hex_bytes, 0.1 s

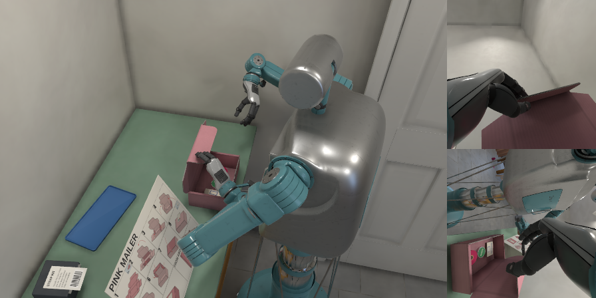R 81 1018 1265, -53 77 -35, 35 -18 -92, 60, tips 15 9 124, 21 84 125, 4 84 125. L -56 1048 1069, -54 27 80, 36 93 -7, 11, tips 16 -37 123, 21 -60 126, 3 -66 129. Base. Camera 2085, 1 68 73, 100 -1 0

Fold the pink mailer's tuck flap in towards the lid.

8008008008008008006028008008008008008008008008008177B47F575D80575E9A17FF85280180A79B7FD8007CF7ED800800800
